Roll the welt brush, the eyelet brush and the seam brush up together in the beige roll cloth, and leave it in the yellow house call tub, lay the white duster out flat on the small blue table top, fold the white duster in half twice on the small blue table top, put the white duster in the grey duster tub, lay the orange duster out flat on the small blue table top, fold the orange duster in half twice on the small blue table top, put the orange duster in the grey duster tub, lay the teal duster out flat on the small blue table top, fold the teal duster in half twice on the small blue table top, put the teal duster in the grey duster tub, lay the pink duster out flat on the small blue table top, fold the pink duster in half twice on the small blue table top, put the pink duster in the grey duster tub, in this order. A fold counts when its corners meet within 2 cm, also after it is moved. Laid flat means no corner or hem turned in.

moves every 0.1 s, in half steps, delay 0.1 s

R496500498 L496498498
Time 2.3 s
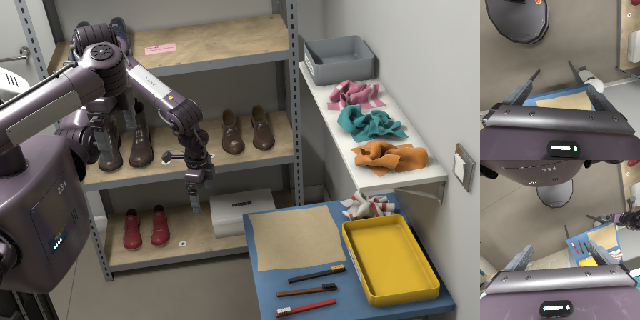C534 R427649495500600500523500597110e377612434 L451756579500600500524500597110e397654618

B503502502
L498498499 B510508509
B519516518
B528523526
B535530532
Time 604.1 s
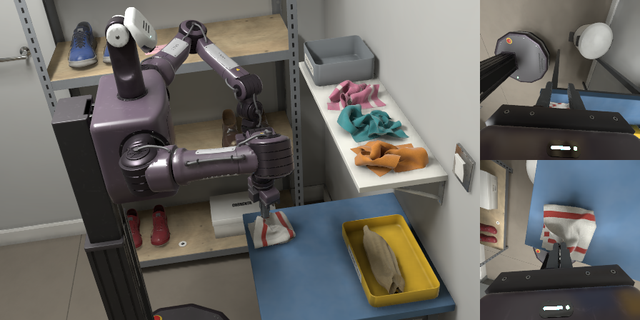C534 R496782586498600510542510410002e502678514 L490776637501599483599501511030e445677700

R508498487502536504500 L496500481
R506498487502536504500 L496500481
R506498487502536504500 L498502482
R506500487501536506500 L498504482
R506502487501536506500 L496504479
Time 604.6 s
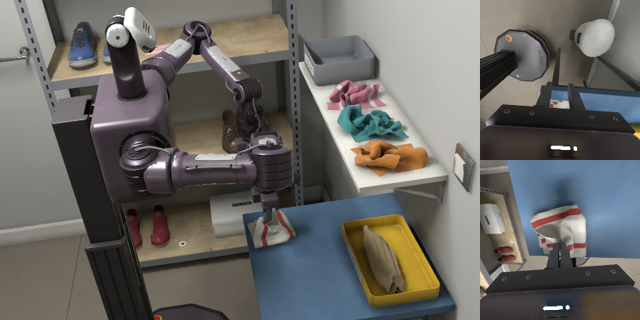C534 R498782583497599512508512401002e502681508 L490777633502599483599500511030e448677698

R505500489501536506500 L496504479
R505500489503534506500 L496504479
R506500487503534508500 L496504479
R503500488501536508500 L497504477502500498500
R505500489501536506500 L497504477
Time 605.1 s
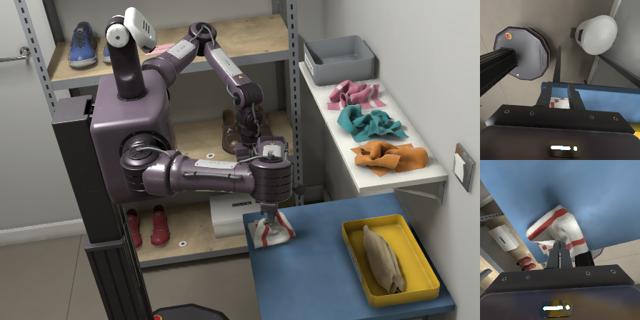C534 R500782580495599515473513405002e501685502 L489779627502599484599500511030e453678695

R505500489503536506500 L497504477
R505502489503534506500 L497504477
R505502489503534506500 L495504477
R505500489503536508500 L495506477
R503500488503536508500 L497506477502500500500
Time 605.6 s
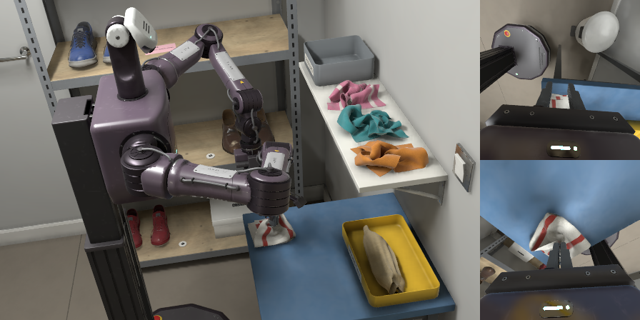C534 R502783577494598519442512420002e498689495 L488780621502599484599500511030e458679692

R505500491503536506500e494504483 L497504477e526496481
R505500491503536506500 L497504477
R505502491503534508500 L497506477
R505502489503534508500 L497506477
R505500489501536506500 L497506477502500500497
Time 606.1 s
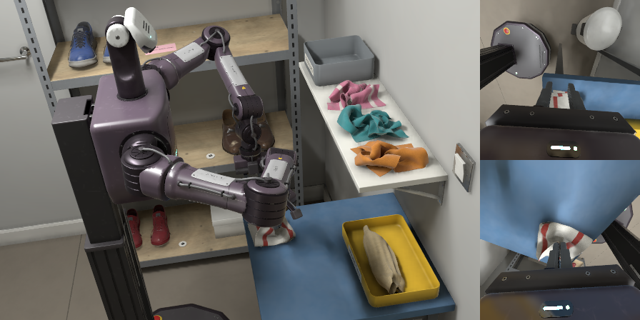C534 R504784575494597524417509444002e496691489 L488782616502599485599500511030e464680688

R505500491501532506500 L496504479
R505502493503528506500 L496504481
R503500492504526504500 L498504484
R501500494502520504500 L498502486
R500500496500514502500 L497502490
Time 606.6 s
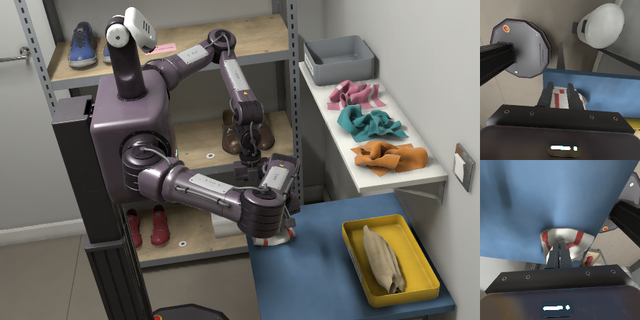C534 R506784572496596527405505468002e494693485 L488784611502599486599500511027e468681683

R500500498500508502500
R500498500500504500500
L498498500
hold
hold
L496504485502500500500
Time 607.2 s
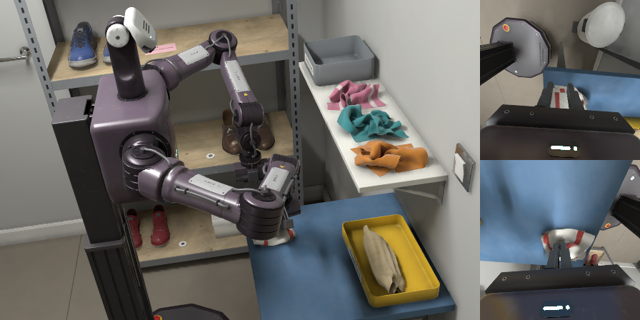C534 R506784572496596527404504472002e493693485 L488784610502599486599500511027e469681683

L493510471
L491516455
L490522444e540516450
L493524443
L494526451
